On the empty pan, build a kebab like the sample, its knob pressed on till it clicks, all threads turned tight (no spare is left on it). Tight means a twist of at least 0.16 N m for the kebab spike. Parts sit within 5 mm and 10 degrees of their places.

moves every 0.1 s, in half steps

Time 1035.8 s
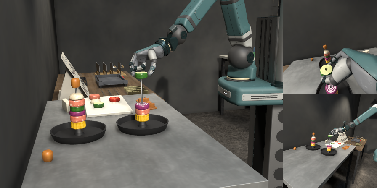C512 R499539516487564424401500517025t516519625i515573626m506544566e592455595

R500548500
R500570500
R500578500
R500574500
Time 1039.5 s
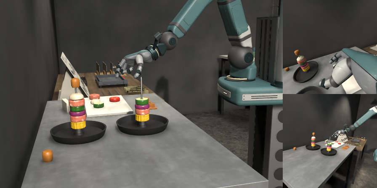C512 R484545548469563429409500540042t515508625i515585626m506543574e588455600

R456530592500520500500
R456530592500520500500
R455528595500520500500
R457530594500520500500
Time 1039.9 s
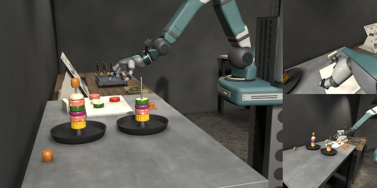C512 R474552568459563435416501554042t515508625i515585626m506543574e581458603

R457530594500520500500
R457530594500520500500
R457530594501518502500
R459530594502518501500
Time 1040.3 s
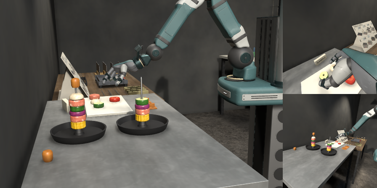C512 R464558588449563441424500565042t515508625i515585626m506543574e572462607

R459530594500518500500
R459530594500518500500
R459528594500516500500
R458528592500516500500
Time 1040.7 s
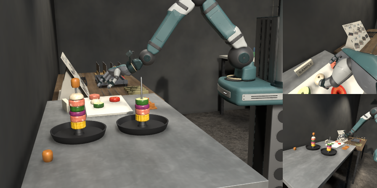C512 R455565607442563448433501575042t515508625i515585626m506543574e563467612

R461528587500516500500
R469522570501512502500
R480514549501508502500
R491506527
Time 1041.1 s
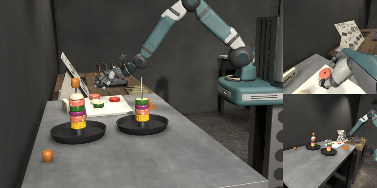C512 R448570622438563453440500580042t515508625i515585626m506543574e557473618

R497502513
hold
hold
hold
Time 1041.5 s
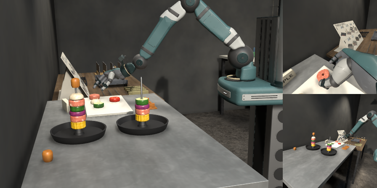C512 R447570624437563454441500581042t515508625i515585626m506543574e557473618

R490510494
R480522489500498500500
R478534487
R482536488500498500500
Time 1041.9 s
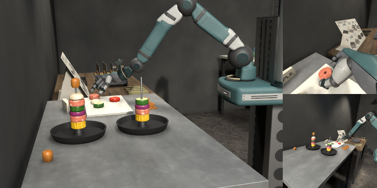C512 R444575622438563453440500580042t515508625i515585626m506543574e553477618

R492532492
R497526497
R499514498
hold
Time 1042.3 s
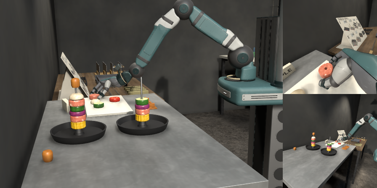C512 R443580621438563452439500579042t515508625i515585626m506543574e549481618

hold
Rt500504500i500497500
hold
Rt500504500i500496500
Rt500504500i500496500
Ri500496500
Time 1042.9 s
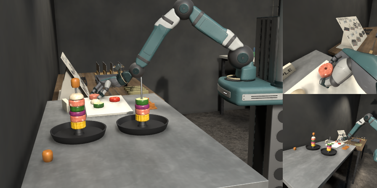C512 R443580621438563452439500579035t515512625i515581626m506543574e549481618

Rt500503500i500495500
Rt500503500i500495500
Rt500504500i500498500
Rt500502499i500497499
Rt501506499i501493499m500500498
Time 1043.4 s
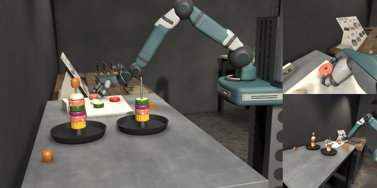C512 R443580621438563452439500579031t515514624i515577625m506543574e549481618

Rt501510499i501489498m500500497
Rm500500497
Rt501511499i501489499m500500497
Rm500500497
Rm500500497
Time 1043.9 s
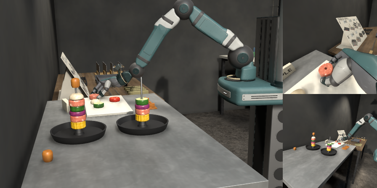C512 R443580621438563452439500579029t515515624i515575626m506544570e549481618

Rm500500497
hold
R500496500t501511499i501490498m500500497
R500478500
R503458495500498500500m500500497
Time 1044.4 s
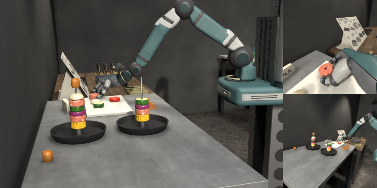C512 R443578621438563452439500579029t515515624i515575625m506544565e550480618

R513438478500496500500
R522428459500492500500
R533438437500490500500m500501499
R541458421500486500500
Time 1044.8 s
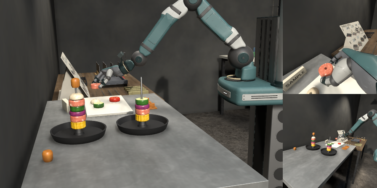C512 R448564612441563450435500576029t515516624i515575625m506544564e560470614

R543468414500484500500
R545468411500484500500
R547468411499484498500
R544470410499484498500
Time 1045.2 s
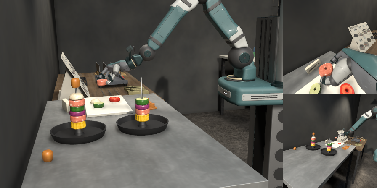C512 R458557594447563443427500568029t515516624i515575625m506544563e569463608

R544470410500482500500
R546468409500482500500
R546468409500482500500
R544468410500482500500
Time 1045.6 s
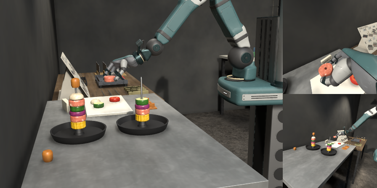C512 R468550574455563437419500558029t515516624i515575625m506544563e579459604

R544470410499482498500
R544468410500482500500
R547468411500480500500
R547468411500480500500
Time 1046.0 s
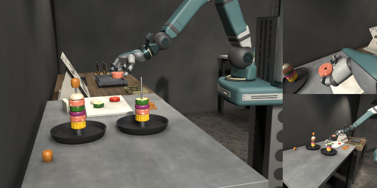C512 R478544555464563431411500546029t515516624i515575625m506544563e587456601

R546468409500480500500
R544468410498480501500
R546470409498480499500
R546472409499480498500
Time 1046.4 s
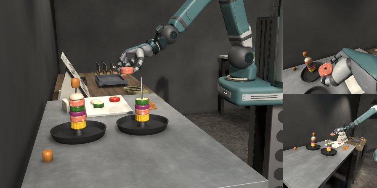C512 R488537536475563427405500533029t515516624i515575625m506544563e592454600

R546482409500480500500
R545492413500480500500
R537498430500484500500
R526502452498490501500
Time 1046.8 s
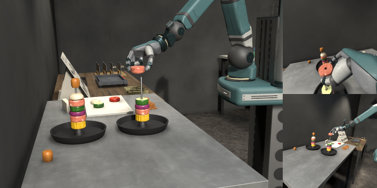C512 R497534519485564424402500519029t515516624i515575625m506544563e594454597

R516502473
R506500490500498500500
hold
hold
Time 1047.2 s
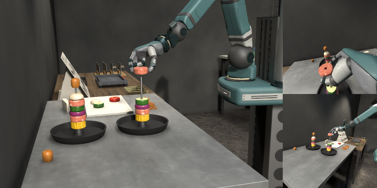C512 R499535515487563424401500517029t515516624i515575625m506544563e594455596

R501510502
R501520504
R501528504
R501534502
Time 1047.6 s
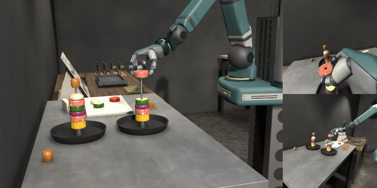C512 R499539516487563424401500517029t515516624i515575625m506544563e592455595

R500548500
R500562500
R500562500
R501554502
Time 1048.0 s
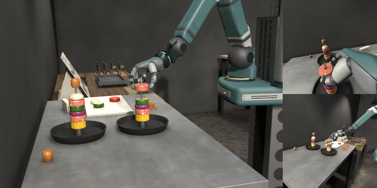C512 R499551516487563424401500517029t515516624i515575625m506544563e586458590

R501540502
R500526500
R500512500
R501504502
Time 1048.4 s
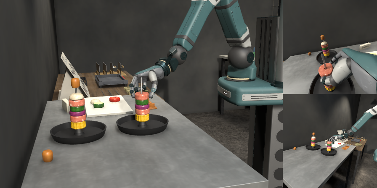C512 R499557516487563424401500517029t515516624i515575625m506544563e582460587

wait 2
Rt500508499i501492499
Rt500503500i500497500
Rt500499500i500501500
Rt500497500i500503500
Rt500495500i500505500
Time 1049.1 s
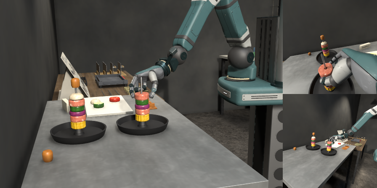C512 R499557516487563424401500517033t516513625i515578625m506544563e582460587

Rt500491500i500511500m500499505
Rt500494500i500508500m500500506
Rm500500506
Rm500500506
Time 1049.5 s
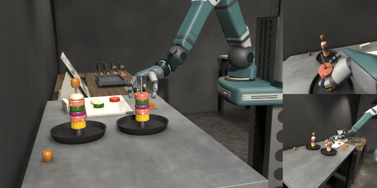C512 R499557516487563424401500517044t516507625i515586626m506544569e582460587

Rm500499505
Rt500501500
Rm500500502
hold
R500496500
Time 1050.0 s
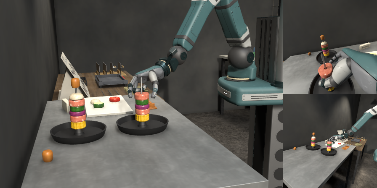C512 R499557516487563424401500517043t516507625i515586626m506543574e582460587

R500478500
R500456500
R500430500
R497414505500502500500t500503500i500496500
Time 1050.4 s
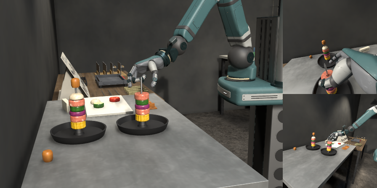C512 R499545516487563424401500517043t516507625i515586626m506543574e587457591

R485432529500506500500t500509500i501490500m500500499
R471462555500512500500t500503500i500497500m500500501
R460498573500516500500t500513499i501487499m500500499
R455524580500518500500t499498500i499503500m500500501
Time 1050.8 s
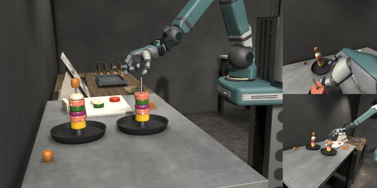C512 R492540528479563425404500527028t516516624i516576625m506544574e592455597

R454536585500520500500
R453538587500520500500
R453536587500520500500
R453536587502518499500
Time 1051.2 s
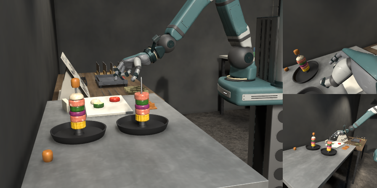C512 R482548547469563429408500540037t515511625i515582626m506543575e586457598

R453536587502518499500
R453536587500518500500
R453534587500518500500
R453534587500518500500
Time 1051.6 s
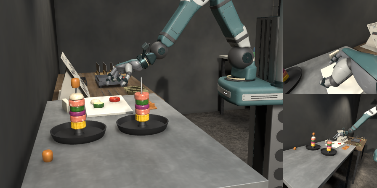C512 R471555565460564434415501552037t515511625i515582626m506543575e578460601

R453536587500518500500
R453536587501518502500
R453536589500518500500
R455536589500518500500
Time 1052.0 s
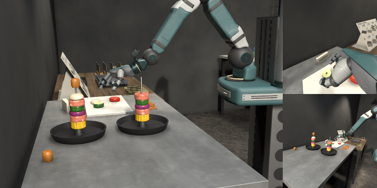C512 R461564583451563440423501563037t515511625i515582626m506543575e568465604

R455534587500516500500
R457532580502514499500
R468526565502512499500
R479518545501508502500
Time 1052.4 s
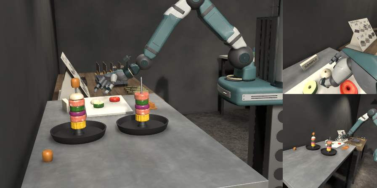C512 R453570598446564445429501570037t515511625i515582626m506543575e560470609

R488508526
R495502512500502500500
hold
R501500502
hold
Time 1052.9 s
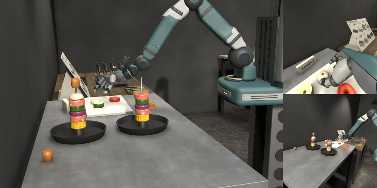C512 R451571601445564446430500571037t515511625i515582626m506543575e558472610

hold
R492510492500498500500
R483522484
R481532482500496500500
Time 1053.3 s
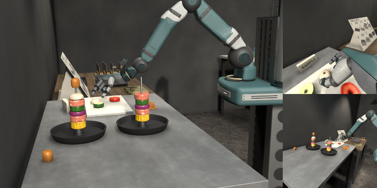C512 R449574598446564445429500570037t515511625i515582626m506543575e556474610

R484536486
R490532492
R497526497
R499514498
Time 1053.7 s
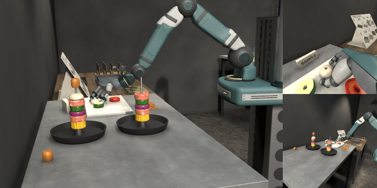C512 R447580597446564445428500570037t515511625i515582626m506543575e551479609

R500504500
hold
Rt499505500i500496500
hold
hold
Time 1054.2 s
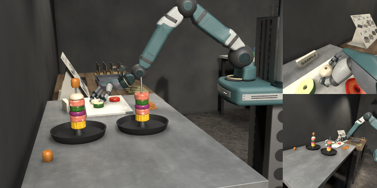C512 R447580597446563444428500570033t516514625i515580626m506543575e550479609

Rt499504500i500495500
Rt499504500i500495500
Ri500495500
Rt499504500i500494500
Rt499505500i500494500
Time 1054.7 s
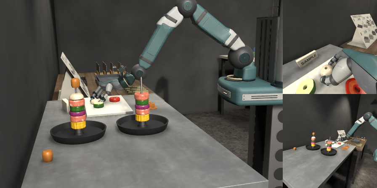C512 R447580597446563444428500570028t516517625i516575626m506543575e550479609

Ri500497500
Rt499503499i500496499m500500499
Rt499507498i500492498m500500497
Rt500510498i501488498
R500502500t499511498m500500497
